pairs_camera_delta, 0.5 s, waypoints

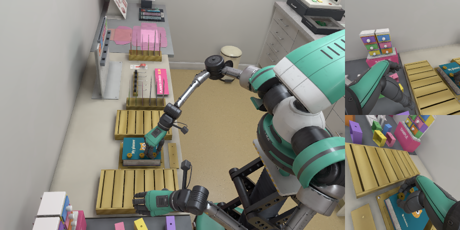R -82 179 1256, -7 75 66, -75 39 -54, 15, tips 16 33 123, 24 64 125, 6 64 125, -9 41 58, -21 41 53. L -65 279 940, -17 26 95, 98 -4 18, 96, tips 15 12 123, 21 -106 124, 4 -106 125, -13 -107 122, -28 -104 102. Base. Camera 1001, 9 -75 -65

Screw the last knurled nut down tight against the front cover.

R: position x=-1 y=+1 z=+0 rotation rx=-4.2 ry=+40.9 rz=+36.3 grip=-15 thumb thumb_x=+1 thumb_y=+19 thumb_z=-7 index index_x=-1 index_y=-8 index_z=-2 middle middle_x=+0 middle_y=-12 middle_z=-5 ring ring_x=-1 ring_y=+3 ring_z=-2 little little_x=+0 little_y=+1 little_z=-2 | L: position x=+0 y=+0 z=+0 | base forward=+0 left=+0 turn_left=+0.0
